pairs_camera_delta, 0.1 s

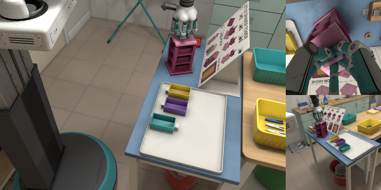R 181 -273 1171, 1 70 72, 97 -17 16, 12, tips 0 -9 141, 13 -8 143, 7 15 144, -9 15 144, -12 -8 142. Base. Camera 830, 3 -70 -71

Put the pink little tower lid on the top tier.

position x=-1 y=+6 z=+6 rotation rx=-0.1 ry=-0.1 rz=+0.1 grip=-12 thumb thumb_x=+0 thumb_y=+3 thumb_z=-2 index index_x=-7 index_y=+11 index_z=-5 middle middle_x=-7 middle_y=-15 middle_z=-10 ring ring_x=+5 ring_y=-16 ring_z=-9 little little_x=+10 little_y=+15 little_z=-9 | base forward=+0 left=+0 turn_left=+0.0
